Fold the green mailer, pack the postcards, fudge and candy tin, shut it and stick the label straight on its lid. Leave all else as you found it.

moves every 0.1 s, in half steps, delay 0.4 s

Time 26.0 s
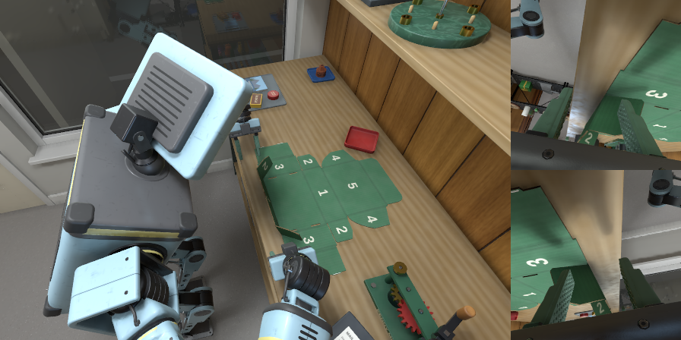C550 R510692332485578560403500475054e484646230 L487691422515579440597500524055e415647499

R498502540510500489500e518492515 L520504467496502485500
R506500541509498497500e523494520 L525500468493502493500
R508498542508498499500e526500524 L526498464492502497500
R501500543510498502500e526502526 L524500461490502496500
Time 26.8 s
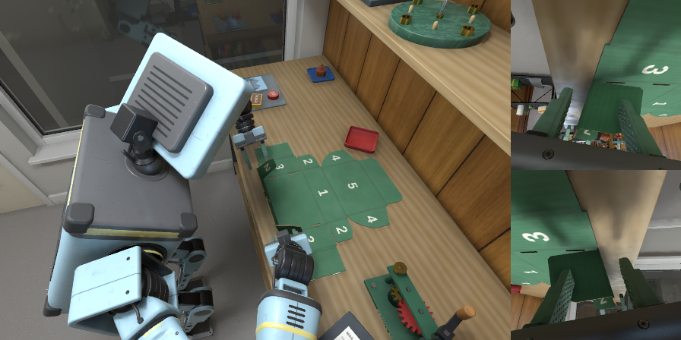C550 R512694346498572570404519477054e490646235 L496693411529572437596481522055e422648497

R498502526 L510500475494500499500
R500500512
L500500498
hold
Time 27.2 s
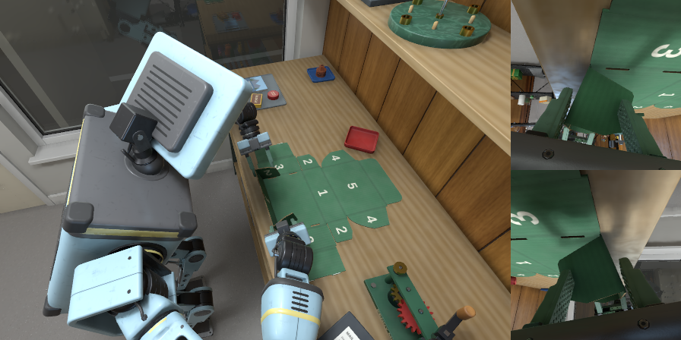C550 R512693355496566575405520477055e494646240 L500693403529566431596481522055e429649495

hold
R495502503500500500490 L500502486500502500460
R491502507500500500490 L500504474500502500460
R487504506500500500460 L496504475500500500460
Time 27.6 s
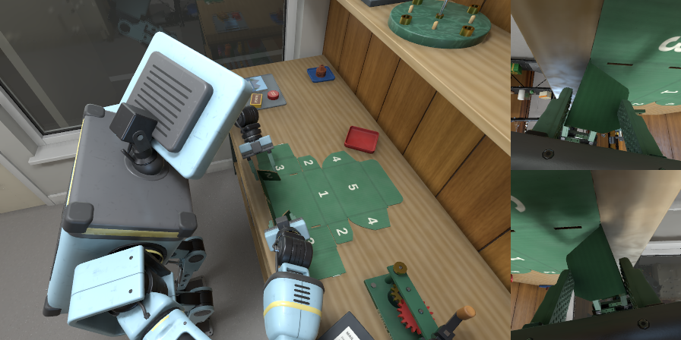C550 R511694358495565576404519477055e496647242 L501693400529564429596481523055e432650494

R483504505500500500460 L490502484500500500467
R487502504498500510461 L491502492499500508500
R496500501497500518500 L496502497495500515500
R502500500498500514500 L500502500496502514500
